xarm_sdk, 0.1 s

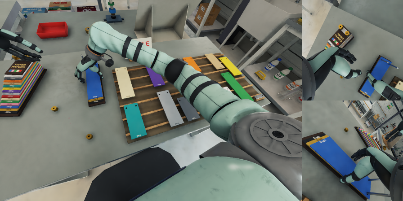R 571 35 25, 1 -1 -100, 9 100 -1, 66, tips 13 0 104, 18 78 105, 3 78 105. L 621 161 148, -18 -70 -69, -33 -62 72, 30, tips 13 -18 104, 20 -60 106, 5 -61 105. Base. Head -26 49. Camera 172 -33 425, 42 -29 -86, -42 -90 9
right.set_servo_cartesian([570.9, 35.3, 25.5, -179.6, 0.8, 174.9])
right.set_gripper_position(693)
right.move_thumb(12.8, -0.2, 104.4)
right.move_index(18.0, 78.1, 105.4)
right.move_middle(3.1, 78.1, 104.9)
left.set_servo_cartesian([621.4, 160.7, 147.8, 133.9, -6.9, -20.8])
left.set_gripper_position(316)
left.move_thumb(12.8, -18.1, 104.3)
left.move_index(19.7, -60.4, 105.6)
left.move_middle(5.3, -60.8, 105.3)
base.move(0.0, 0.0, 0.0)
head.move(-25.7, 48.8)

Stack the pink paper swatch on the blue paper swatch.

right.set_servo_cartesian([570.7, 34.9, 27.6, -179.6, 0.8, 174.9])
right.set_gripper_position(686)
right.move_thumb(12.6, 0.2, 104.4)
right.move_index(18.0, 78.3, 105.4)
right.move_middle(3.1, 78.2, 104.9)
left.set_servo_cartesian([621.5, 160.8, 147.8, 134.0, -6.8, -20.8])
left.set_gripper_position(318)
left.move_thumb(12.9, -17.2, 104.7)
left.move_index(19.6, -60.5, 105.6)
left.move_middle(5.2, -60.9, 105.3)
base.move(0.1, 0.0, 0.0)
